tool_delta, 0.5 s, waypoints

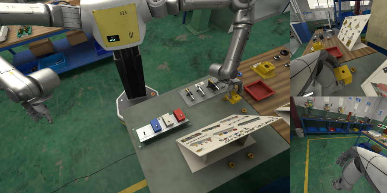R -499 543 257, -6 93 -37, -95 7 32, 51, tips 13 17 134, 26 84 135, 7 84 136, -11 43 71. L 492 786 487, 18 88 -43, -93 0 -38, 38, tips 14 -24 134, 26 -78 135, 8 -78 135, -11 -46 60. Base. Camera 880, -7 84 54, 100 9 0

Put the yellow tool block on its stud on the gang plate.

R500500500500500500499t500500500i500501500m500500500r500500499 L549653428500500499485t503467489i498518495m499517494r500501500 B500500500
